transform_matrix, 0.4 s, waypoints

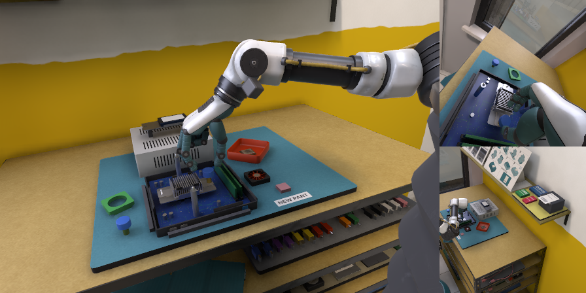R 419 -354 87, 0 -1 -100, 93 38 0, 35, tips 15 22 125, 24 72 126, 6 71 126, -10 40 66, -21 39 60. Base. Camera 233 118 356, 28 -86 -42, -96 -27 -7
matrix: -0.377 0.926 0.003 0.419 0.926 0.377 -0.008 -0.354 -0.009 0.000 -1.000 0.087; gripper: 0.035; thumb: 0.015 0.022 0.125; index: 0.024 0.072 0.126; middle: 0.006 0.071 0.126; ring: -0.010 0.040 0.066; little: -0.021 0.039 0.060
base: 0.000 0.000 0.000

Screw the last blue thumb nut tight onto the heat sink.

matrix: -0.750 0.661 0.004 0.469 0.661 0.750 -0.005 -0.283 -0.007 -0.001 -1.000 0.093; gripper: 0.034; index: 0.024 0.071 0.126; little: -0.021 0.039 0.059
